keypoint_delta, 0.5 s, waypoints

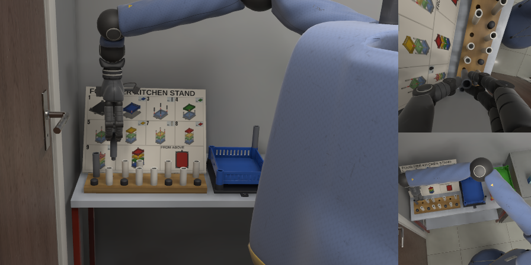R -249 478 1386, 1 100 -6, 25 -6 -97, 6, tips 0 -16 175, 15 16 178, -15 10 176. Camera 641, 2 31 95, 100 -5 0

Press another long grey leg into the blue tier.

R575426539499500491516501516t500526486i500477489m500483493
